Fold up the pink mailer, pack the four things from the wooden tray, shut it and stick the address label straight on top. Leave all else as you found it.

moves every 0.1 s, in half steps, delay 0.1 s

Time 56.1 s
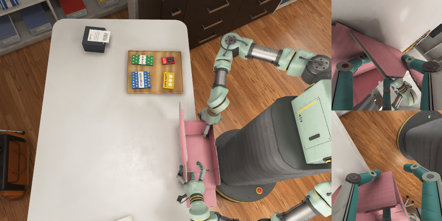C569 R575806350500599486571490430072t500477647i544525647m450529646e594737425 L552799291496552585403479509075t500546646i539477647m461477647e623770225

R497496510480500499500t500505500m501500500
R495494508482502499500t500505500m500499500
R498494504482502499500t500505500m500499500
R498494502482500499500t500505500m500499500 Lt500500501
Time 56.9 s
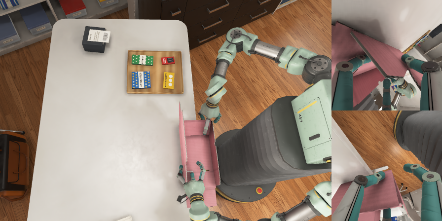C569 R575805351502594466571475434068t500488647i544525647m446532646e603741435 L552799291496552585403479509075t500546647i539477647m461477647e623770225

R500496500488500499500t500513492i479488496m523486499 Lt500499499
Rt500521485i468482490m536478494
Rt500522484i470483488m535479491
Rt500519488i477487489m527483490
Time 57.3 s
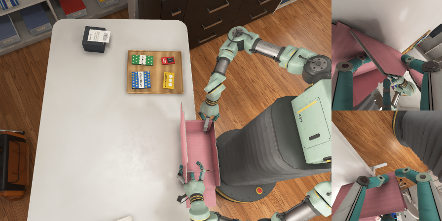C569 R575805352503592461570471435021t500500639i515509639m468520645e605742436 L552799291496553585403479509075t500545646i539477647m461477647e623770225

Rt500521491i488493495m525484489 Lt500501500
Ri493496498
Rt500519490
hold
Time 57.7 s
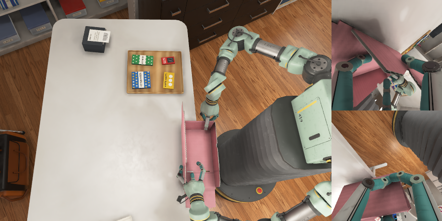C569 R575805352503592462571471435021t500506641i511509639m472521645e605742437 L552799291496553585403479509076t500546646i540477647m461477647e622770225

Rt500516488i492493495
hold
hold
R501496492494500500500 Li526494497
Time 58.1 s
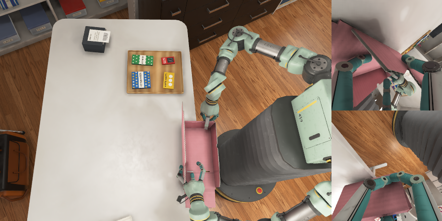C569 R575805352503592462571471435019t500506642i511509639m475520645e605742437 L552799291496553585403479509076t500546646i540477647m461477647e622770225

R501494492490500499500
R498494494488500499500
R498494494486502501500
hold
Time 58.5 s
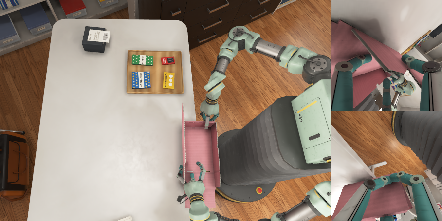C569 R575805352503591458570468437017t500507642i511509639m478517644e606742438 L552799291496553585403479509076t500546646i540477647m461477647e622770225

R498494494m515487492
Li525494497
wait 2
R498506494
R498518494 Li525494498
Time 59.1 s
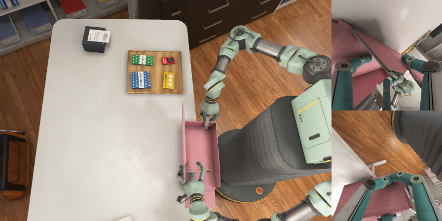C569 R575805352503590456570467437017t500507642i511509639m477518644e607743439 L552799291496553585403479509076t500546646i540477646m461477647e622770225

R499528492
R499532492
R501526492498500500500
R503522490 Li524493498
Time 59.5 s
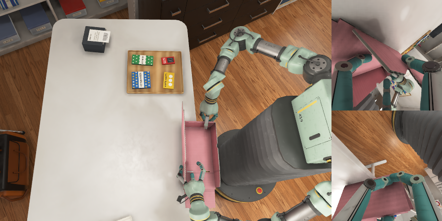C569 R575808352502589455571467437020t500509640i511509639m478520644e608745439 L552799291496553585403478509076t500546646i541478647m461477647e622770225

R503506490 Li523493498
R505494490
R505492490
Li523493499
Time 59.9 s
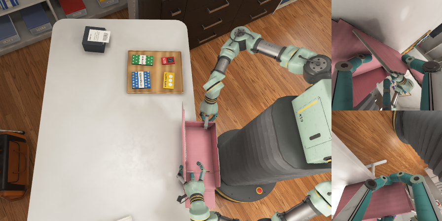C569 R575807352502589455571467437019t500508641i511509639m477520643e608744439 L552799291496553585403479509076t500546646i540477647m461477647e622770225

hold
hold
hold
R499506492
R499516492 Li523493499
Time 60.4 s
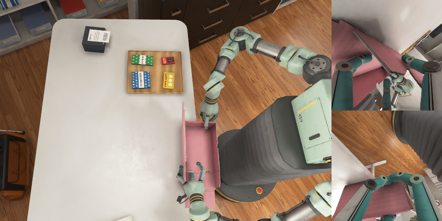C569 R575807352503590456570467437018t500508641i511509639m477519644e608744438 L552799291496553585403479509076t500546646i540477647m461477647e622770225

R501526492
R501534492
hold
R503528490 Li522492498
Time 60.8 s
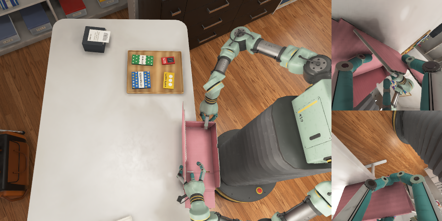C569 R575808352502589455571467438021t500510639i511509639m477522643e608745439 L552799291496553585403478509076t500546646i541478647m461477647e622770225

R505510490t500511492m515483493
R505492490
R505488490 Li521492498
hold
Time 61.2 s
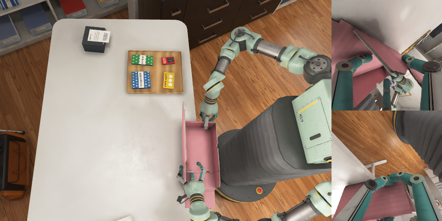C569 R575808352502589455571467438020t500509640i511508639m477521643e608745438 L552799291496553585403478509076t500546646i540477647m461477647e622770225

hold
hold
Rt500514489
Li522493499
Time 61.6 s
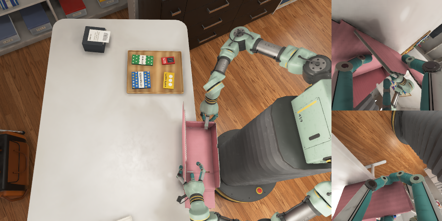C569 R575807352503590456571467437019t500509641i511508639m477520644e608744438 L552799291496553585403478509076t500546646i540477647m461477647e622770225

L504510502t500506500i528489497m494497500
L504496502i529489496
L504490502i530488496
L504492500i528488496
Rt500515488i486490491m521481488
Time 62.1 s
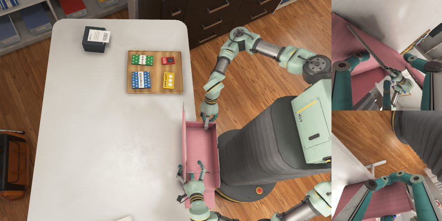C569 R575807352503590456571467437019t500509641i511508639m477520644e608745438 L552797291496552585403478509089t500552646i548475646m455474647e623770224

Li522489496
Li520489496
Li519489497
Li517489497
R500496498498500500500
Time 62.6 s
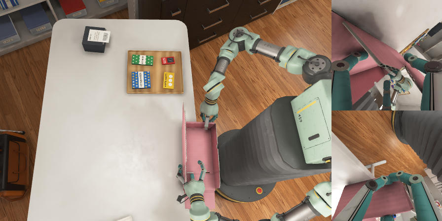C569 R575807351503590456571467437018t500508642i511507639m478519644e607744438 L552797291496551586403478509091t500552646i550474646m455474647e623770224

R498496496506498502500 Li515489498
R498494494516494505500 Li514489498
R497494492524492506500 Li513490498
R497496490528490506500 Lt500499500i508493499m501501500
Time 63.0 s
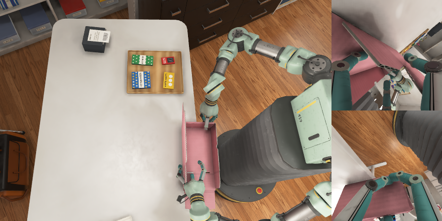C569 R575807351502593463573473437018t500509642i511507640m478518644e604743435 L552797291496551586403478509091t500552646i550474646m455474647e623770224

R497498490528490506500 Lt500495500i495500500m506503500
R499498490528490506500 Lt500491499i489504500m511506499
R499500492520492505500 Li488505500m509505499
Lt500498500m503502500
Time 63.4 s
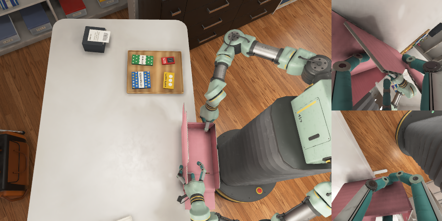C569 R574807350501597478578485439017t500509642i511507640m479517643e597739429 L552798291496552586403478509073t500545646i541477646m464479646e623770224

Lt500505501i502499500m494496501
Lt500509501i507496500m491495501
Rt500515487i486490491m518485490 Lt500506500
hold
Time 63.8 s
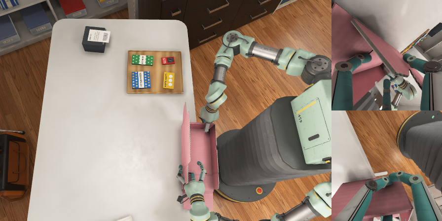C569 R574807350500598479578487439017t500509642i511507640m479516643e597739428 L552798291496551586403478509084t500552647i542476646m457475647e623770224

Li504498500
Rt500508494i492495496m510492496 Li504498500
Rt500499500i500500499m501500500 Li504498500
Rt500498500i501501500m499501500 Li505498500
Rt500497500i502501500m498501500
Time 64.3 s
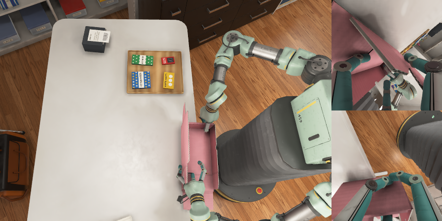C569 R574807350500598479578487439018t500508642i512508640m478517643e597739428 L552798291496551586403478509086t500552646i543475647m456474647e623770224

Rt500497500i502502500m497501500 Li505497500
Rt500487502i508505502m492503501
Rt500477504i512507504m486505502
Rt500477504i510505505m488503503 Li506498500
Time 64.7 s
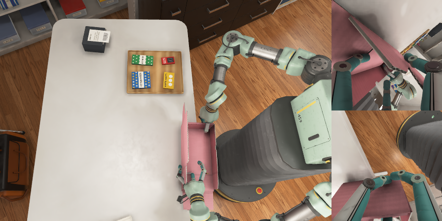C569 R574807350501598479578486439021t500499643i518511642m472520644e597739428 L552798291496551586403478508087t500552646i544474647m456474647e623770224

Rt500481503m495500502
Rt500490500i501500502m501498501
Rt500495500i498498501m505497500
Rt500497500i497498501m505497500 Lt500499501i506497500
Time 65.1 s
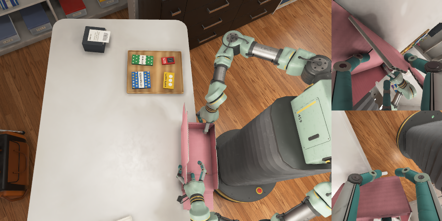C569 R574807350501598479578486439046t500476646i525515646m465520646e597739428 L552798291496551586403478508087t500552646i544474647m456474647e623770224

Rm506496500
Rm506496500
Rm506496500 Li507497500
Rm506497500
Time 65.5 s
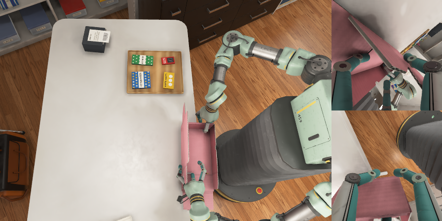C569 R574807350501598479578486439040t500474647i523513647m472516646e597739428 L552798291496551586403478508086t500551647i544474647m456474647e623770224

Rm505497500 Lt500501500
hold
R504498502m504498500 Lt500501499
Rm504498500
Li507497500
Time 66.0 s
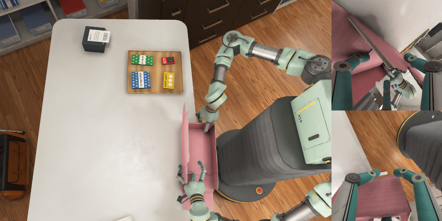C569 R574807350501598479578486439038t500474647i523513647m475514647e597739428 L552798291496551586403478508087t500552647i544474647m456474647e623770224

Rm505497499 Li508497500
hold
Rm505497498
hold
R504494502502500500500m505498498 Lt500499500i504499500
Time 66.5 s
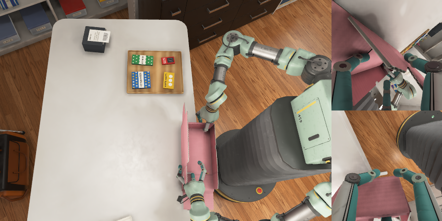C569 R574807350501598479578486439037t500474647i523513647m476513647e597739428 L552798291496551586403478508087t500552646i545474647m456474647e623770224

R504464500506500500500m505498498e483470491 Lt500493500i493505499m508505499
R502428498512500501500 L502494500t500487499i484510498m516509498
R500392494518500501500 L498478502t500483498i479512496m520512496
R497378486520498503500m499501500 L494462494500498500500t500505500i505497500m494496500
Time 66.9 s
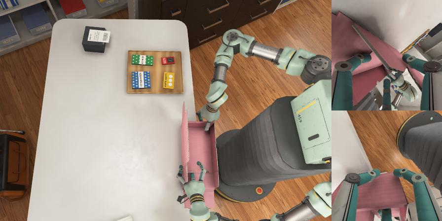C569 R574801350500599483578489438034t500474647i523513647m480512645e594732427 L552798291496551586403478509065t500543646i535480646m466481646e623770224

R490400471511494509500m497501501 L494464473498496496500t500510501
R490440475 L496478472i513492502
Rm498501501 L499492480498498496500m494497501
hold
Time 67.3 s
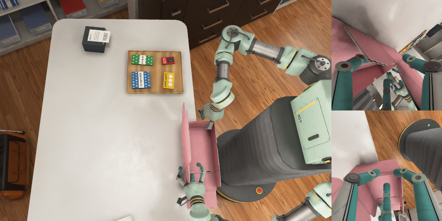C569 R572786347497599489580496440035t500474647i523513647m478512646e589723422 L551794288495552585402480507081t500549646i542476647m458476646e622767222

hold
R487486479495494508500 L500498470498496494500
R471476452491490517500 L496502438495490482500
R451480422486484529500 L490514413487474457500
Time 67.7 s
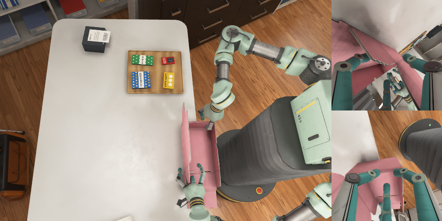C569 R571785345495599488581497441036t500474647i523513647m478513647e588723420 L550794285496553585402482506083t500550647i543475647m456475647e622766220

R440500407485484537500 L485526409481456432500
R436538411489486539500 L482536416474442414500
R441574428493492536500 L483538427474438414500
R459606455496496526500 L489526453480454438500
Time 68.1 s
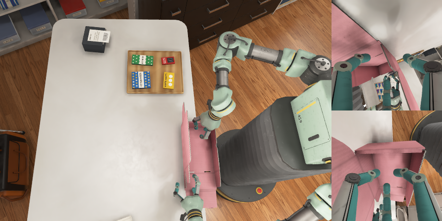C569 R561787331478595480585509448036t500474647i523513647m478513647e585728411 L548799270498563578404519482083t500550647i543475647m456475647e619760217

R478618476497500516500 L496512478488474467500
R492590493
R500550500
hold
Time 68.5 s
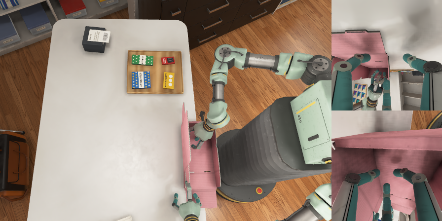C569 R556803326470593479584516448036t500474647i523513647m478513647e586739407 L546802265500568573414537465084t500550647i543475647m456475647e618758217

hold
hold
hold
hold
hold
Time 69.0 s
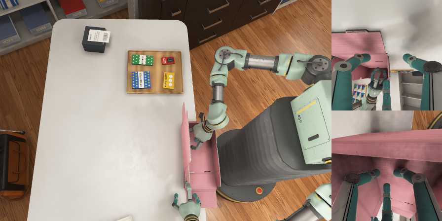C569 R556805326469593479584516448036t500474647i523513647m478513647e586740407 L546802266499568573414537465084t500550647i543475647m456475647e618758217

R502498504 L504496504m501500499
L504496506
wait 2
Lm499500501
R502496502
hold
R502500504500498500500
R502508506500496500500
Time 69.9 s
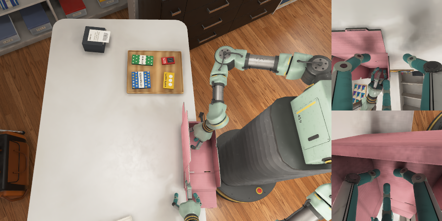C569 R556805326469593479584516448036t500474647i523513647m478513647e587739407 L547802266499568573414536466084t500550647i543475647m456474647e618758218

R503516508500494500500 L506496527500498500500
R503520508500492500500 L516496581500494500500e506536527
R503518508 L520496610500492500500
L518496589
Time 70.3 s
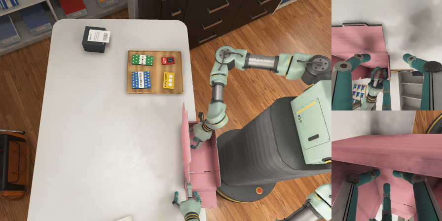C569 R556807327470593478586516451033t500474647i519512645m478513647e587741409 L548802273498568573414537464084t500550647i543475647m456475647e619763220

Ri505502502 L521496540502496500500
Ri508502503 L542496499508498501500
Ri510502504 L567496487514500501500
Ri511502505 L583494494518500501500
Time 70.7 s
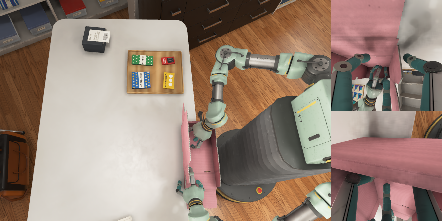C569 R556807328471593478586516452032t500474647i516512643m478513647e588741409 L552801280496567574415537463084t500550647i543475647m456475647e625767219

R502508500i512503505 L585494516516500501500
Ri513503506 L577494542512500499500
Ri514504506 L564496563508500499500
Ri515504506 L542496579t500498500e518538529
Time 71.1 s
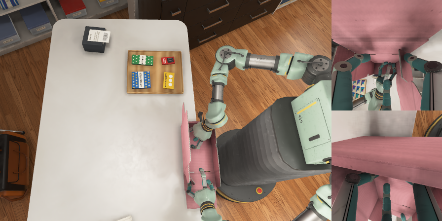C569 R556807327470593478586516452032t500474647i518511644m478513647e587741409 L566800283496560580415540466085t500552647i543475647m456475647e636772215

Ri516505506 L520498588t500497500
Ri517505506 L496498590
Ri518506506 L472498584
Ri518506506 L451498575t500498500i501498500
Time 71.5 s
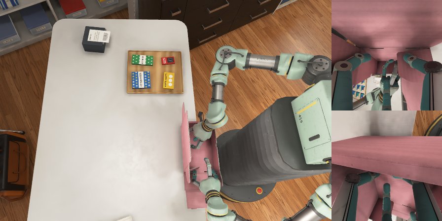C569 R556807327470593478586516452033t500474647i518511645m478513647e587741409 L568800296496559581415540466083t500550647i543476647m456475647e633777223

Ri519507506 L444500556
Ri520507506 L460498533
Ri521508506 L494498506t500501500
L534496476
